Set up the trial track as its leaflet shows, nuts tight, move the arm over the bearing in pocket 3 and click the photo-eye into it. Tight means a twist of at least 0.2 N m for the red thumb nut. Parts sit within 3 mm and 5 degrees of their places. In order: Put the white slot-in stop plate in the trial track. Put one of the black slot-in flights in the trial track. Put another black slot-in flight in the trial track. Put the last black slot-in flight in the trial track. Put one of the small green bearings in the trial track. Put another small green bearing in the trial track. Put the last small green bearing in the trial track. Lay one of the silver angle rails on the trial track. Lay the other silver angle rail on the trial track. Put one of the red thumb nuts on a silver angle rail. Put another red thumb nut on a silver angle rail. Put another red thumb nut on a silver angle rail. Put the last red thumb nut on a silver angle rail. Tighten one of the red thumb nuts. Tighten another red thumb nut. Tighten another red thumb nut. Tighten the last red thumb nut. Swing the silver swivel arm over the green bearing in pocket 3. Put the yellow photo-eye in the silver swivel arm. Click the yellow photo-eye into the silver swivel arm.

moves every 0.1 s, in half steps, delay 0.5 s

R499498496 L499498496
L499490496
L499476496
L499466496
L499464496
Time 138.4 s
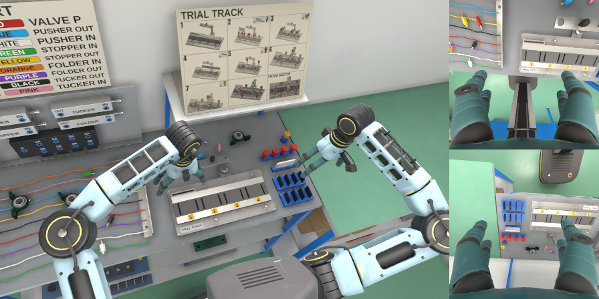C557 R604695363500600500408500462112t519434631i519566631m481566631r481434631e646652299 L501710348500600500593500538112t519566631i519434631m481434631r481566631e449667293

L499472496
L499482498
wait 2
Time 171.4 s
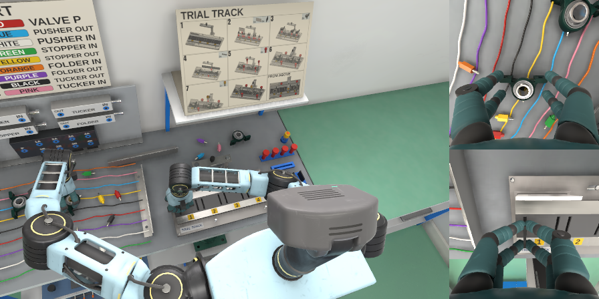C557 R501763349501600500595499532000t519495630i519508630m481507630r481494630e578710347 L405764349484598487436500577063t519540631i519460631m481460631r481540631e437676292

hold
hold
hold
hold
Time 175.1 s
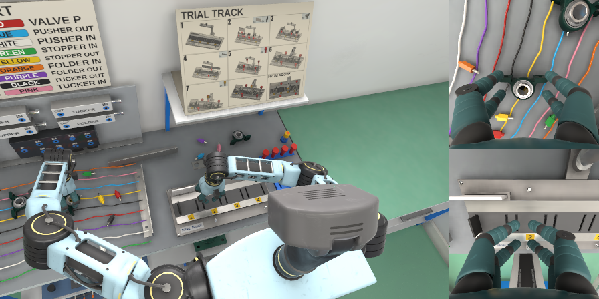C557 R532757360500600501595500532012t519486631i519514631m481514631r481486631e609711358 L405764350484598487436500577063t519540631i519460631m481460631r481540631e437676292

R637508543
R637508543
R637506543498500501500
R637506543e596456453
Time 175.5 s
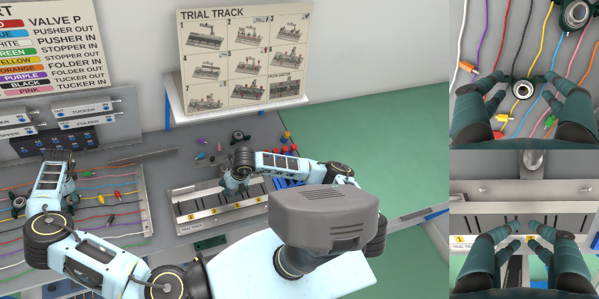C557 R556759368500600501595500531012t519486631i519514631m481514631r481486631e630708357 L405764349484598487436500577063t519540631i519460631m481460631r481540631e437676292

R635506544
R632506542500502500500
R627506540
R611506535
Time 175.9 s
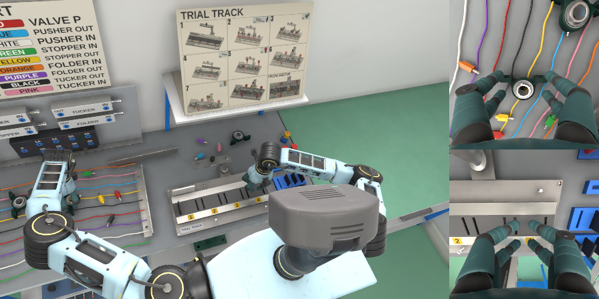C557 R575760375500600500595500531012t519486631i519514631m481514631r481486631e648702352 L405764349484598487436500577063t519540631i519460631m481460631r481540631e437676292

R589504527
R557502519
R530500509
hold
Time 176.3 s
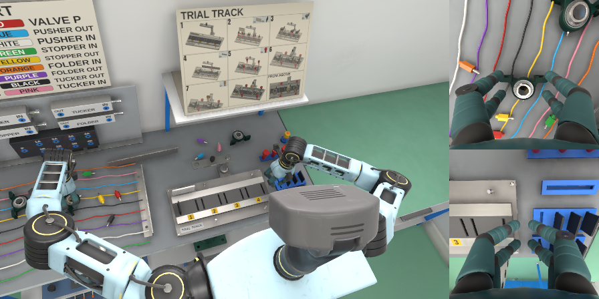C557 R596761382499600500595501531012t519486631i519514631m481514631r481486631e662694344 L405764349484598487436500577063t519540631i519460631m481460631r481540631e437676292

hold
hold
hold
hold
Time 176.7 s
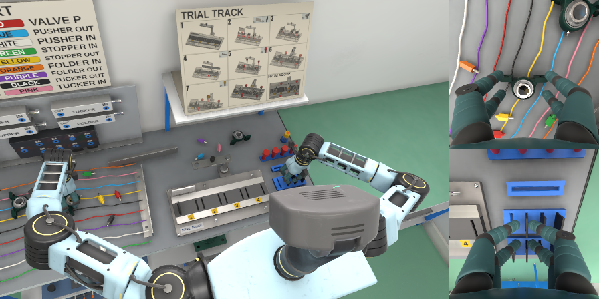C557 R607762386499600500595501530012t519486631i519514631m481514631r481486631e667689341 L405764349484598487436500577063t519540631i519460631m481460631r481540631e437676292

hold
R499500498
hold
R499500498
R499500498
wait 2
R499504498
R498506501499498498500
R498510501
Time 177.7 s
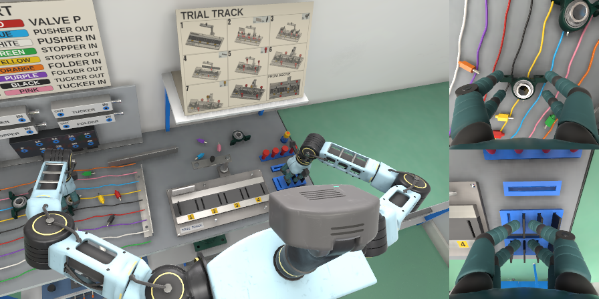C557 R607762386500600500595500530012t519486631i519514631m481514631r481486631e667689341 L405764350484598487436500577063t519540631i519460631m481460631r481540631e437676292

R500510500
R501522497
R501530497
R501528497
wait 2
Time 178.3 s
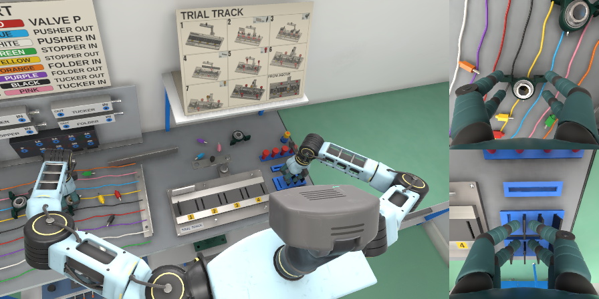C557 R607763387500600500595500531012t519486631i519514631m481514631r481486631e666690341 L405764350484598487436500577063t519540631i519460631m481460631r481540631e437676292

hold
hold
Rt500505500i500495500m500495500r500505500
hold
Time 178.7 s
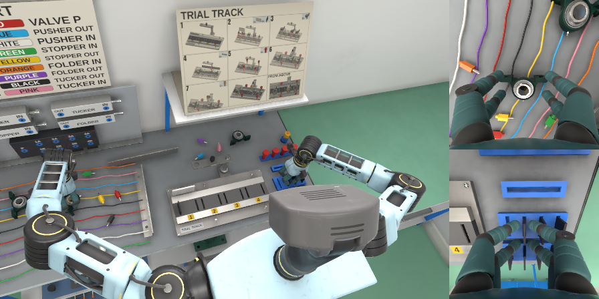C557 R607767387500600499595500531012t519486631i519514631m481514631r481486631e665692341 L405764350484598487436500577063t519540631i519460631m481460631r481540631e437676292

Rt500505500i500495500m500494500r500505500
Rt500505500i500495500m500494500r500506500
R502496499t500505500i500495500m500497500
R502486499t500506497i500491496m500491495r500509495
R497474497t500515491i500476485m500475484r500524485
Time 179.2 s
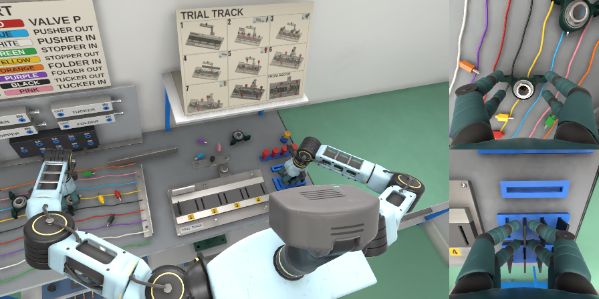C557 R607768387500600500595500531005t519490631i519511631m481511631r481489631e665692341 L405764350484598487436500577063t519540631i519460631m481460631r481540631e437676292

R471464489t500524483i500464472m500463471r500536472
R442462477t500525482i500462470m500462469r500537470
R409472467t500525483i500463471
R387486458t500524484m500463470
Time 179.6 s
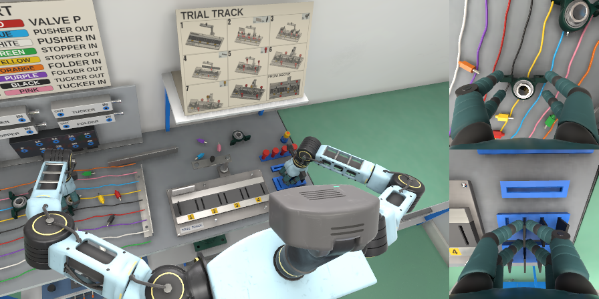C557 R607767387500600500595500531000t519493632i519509632m481509632r481492632e665692341 L405764349484598487436500577063t519540631i519460631m481460631r481540631e437676292

R373494454
R368498451
R368500451503500501500
R365500450
